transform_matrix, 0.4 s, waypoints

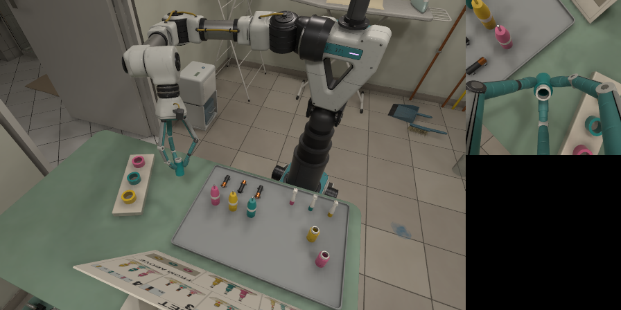R 548 -306 128, 31 24 -92, 51 -86 -5, 21, tips 0 -17 199, 14 9 199, -15 9 199. Base. Camera 913 95 704, -60 -35 -72, -51 86 1
matrix: 0.804 0.509 0.307 0.548 0.452 -0.859 0.241 -0.306 0.386 -0.055 -0.921 0.128; gripper: 0.021; thumb: 0.000 -0.017 0.199; index: 0.014 0.009 0.199; middle: -0.015 0.009 0.199
base: 0.000 0.000 0.000

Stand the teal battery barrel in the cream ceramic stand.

matrix: 0.862 0.502 0.069 0.609 0.501 -0.865 0.035 -0.437 0.077 0.005 -0.997 0.113; gripper: 0.007; thumb: 0.000 -0.007 0.196; index: 0.000 0.000 0.194; middle: 0.000 0.000 0.194
